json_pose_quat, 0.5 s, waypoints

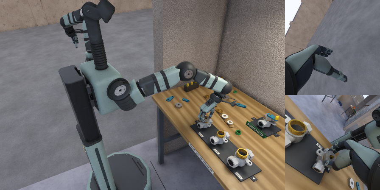R 467 -369 79, 1 0 -100, -98 18 -1, 29, tips 12 18 104, 21 59 105, 5 60 105, -8 36 47. L 75 629 320, 0 3 -100, -31 -95 -3, 81, tips 13 10 103, 18 -89 104, 3 -89 105, -11 -90 102. Base. Camera -192 -861 810, 39 71 -58, 85 -52 -7
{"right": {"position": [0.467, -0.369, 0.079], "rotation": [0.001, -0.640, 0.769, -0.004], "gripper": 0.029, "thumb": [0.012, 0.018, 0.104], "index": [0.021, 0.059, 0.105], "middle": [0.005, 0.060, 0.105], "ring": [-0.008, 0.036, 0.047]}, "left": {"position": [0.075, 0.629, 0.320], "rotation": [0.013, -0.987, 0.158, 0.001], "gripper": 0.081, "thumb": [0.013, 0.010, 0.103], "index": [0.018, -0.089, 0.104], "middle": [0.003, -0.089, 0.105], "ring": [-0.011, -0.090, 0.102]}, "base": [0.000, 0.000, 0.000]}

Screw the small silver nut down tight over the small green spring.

{"right": {"position": [0.463, -0.367, 0.077], "rotation": [0.002, -0.150, 0.989, -0.001], "gripper": 0.015, "thumb": [0.016, 0.056, 0.087], "index": [0.018, 0.042, 0.100], "middle": [0.004, 0.042, 0.098], "ring": [-0.008, 0.035, 0.048]}, "left": {"position": [0.075, 0.630, 0.319], "rotation": [0.014, -0.987, 0.157, 0.000]}}
